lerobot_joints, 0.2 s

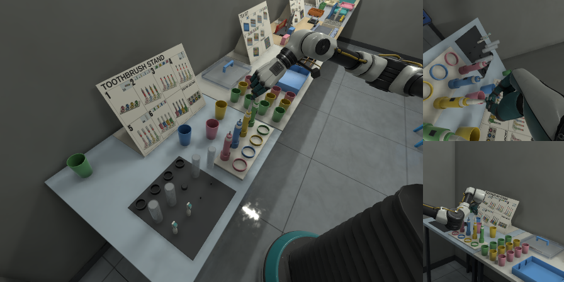R joints 16 72 100 92 -62 -59, 503 -472 218, 40 -16 -90, 51 85 8, 0, tips 15 38 124, 16 57 125, 6 45 63, -10 43 56, -22 42 51. Torso joints 341. Base. Camera 659 130 643, -2 -65 -76, -100 -6 8
{"j1.pos": 15.8, "j2.pos": 72.1, "j3.pos": 99.6, "j4.pos": 92.4, "j5.pos": -62.0, "j6.pos": -59.1, "grip.pos": 0, "thumb_x.pos": 14.8, "thumb_y.pos": 38.2, "thumb_z.pos": 123.8, "index_x.pos": 15.9, "index_y.pos": 57.4, "index_z.pos": 125.1, "middle_x.pos": 6.5, "middle_y.pos": 45.3, "middle_z.pos": 62.7, "ring_x.pos": -9.9, "ring_y.pos": 43.1, "ring_z.pos": 56.2, "little_x.pos": -21.9, "little_y.pos": 41.7, "little_z.pos": 51.2, "t1.pos": 341.0, "forward.pos": 0.0, "left.pos": 0.0, "turn_left.pos": 0.0}

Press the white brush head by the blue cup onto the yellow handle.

{"j1.pos": 16.0, "j2.pos": 71.7, "j3.pos": 99.6, "j4.pos": 92.2, "j5.pos": -62.6, "j6.pos": -59.0, "grip.pos": 0, "thumb_x.pos": 20.7, "thumb_y.pos": 66.8, "thumb_z.pos": 109.9, "index_x.pos": 22.5, "index_y.pos": 28.4, "index_z.pos": 110.2, "middle_x.pos": 6.5, "middle_y.pos": 45.3, "middle_z.pos": 62.6, "ring_x.pos": -10.2, "ring_y.pos": 42.6, "ring_z.pos": 55.8, "little_x.pos": -21.4, "little_y.pos": 41.5, "little_z.pos": 51.4, "t1.pos": 340.7, "forward.pos": 0.0, "left.pos": 0.0, "turn_left.pos": 0.0}
